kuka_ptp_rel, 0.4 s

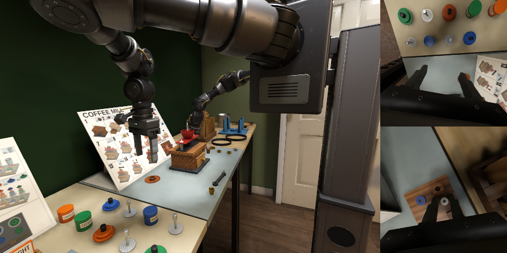R joints 83 19 -124 67 -43 -9 -34, 666 -238 873, 32 -2 -95, -7 -100 0, 27. L joints 108 53 -123 127 -69 -2 64, 409 351 1031, 0 0 -100, 99 -11 0, 76. Torso joints 856. Base. Camera -33 698 1227, 58 -79 -19, -81 -59 -4

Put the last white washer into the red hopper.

R: GRIP(9.3)
L: PTP_REL {A1 -0.01, A2 0.04, A3 -0.01, A4 -0.06, A5 0.01, A6 0.02, A7 -0.09}
